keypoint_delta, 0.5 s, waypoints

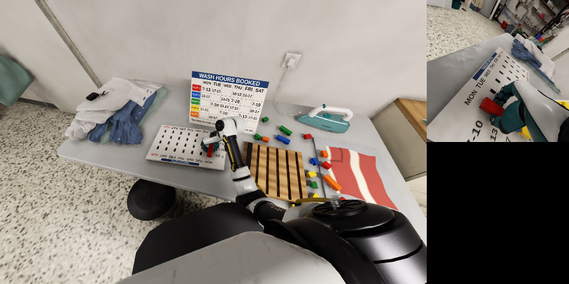R -8 638 405, -1 100 0, -99 -1 15, 19, tips 15 29 124, 23 63 125, 6 63 125, -10 43 56, -22 42 51. Base. Head -17 52. Camera 1419, 1 81 58, 100 -1 0

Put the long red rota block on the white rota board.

R501497501505499499493499501t500496500i500504500m500504500r500499500l501500500 B500500500 E500499
